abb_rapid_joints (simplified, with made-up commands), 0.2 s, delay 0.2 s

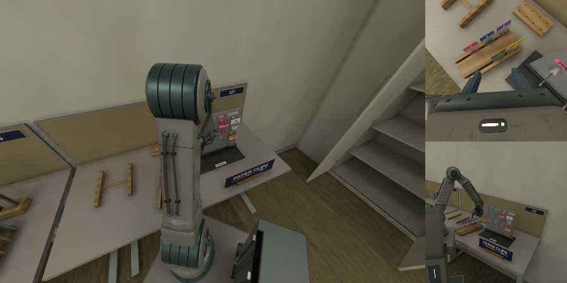R joints 77 16 0 130 49 43 -121, 256 -344 220, 51 7 -86, 9 -100 -3, 69. Torso joints 610. Base. Head -69 43. Camera -47 72 787, 26 -69 -68, -94 -35 0
MoveAbsJ [77.1,15.5,-0.1,129.6,48.6,43.5,-120.8], v10, fine, tool0;
g_MoveTo 68.9;
Set_torso [610.1];
Set_base [0.0,0.0,0.0];
Set_head [-69.3,42.8];

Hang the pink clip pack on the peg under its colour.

MoveAbsJ [74.3,23.0,9.6,132.6,54.4,37.6,-134.5], v300, fine, tool0;
Set_head [-69.2,42.8];
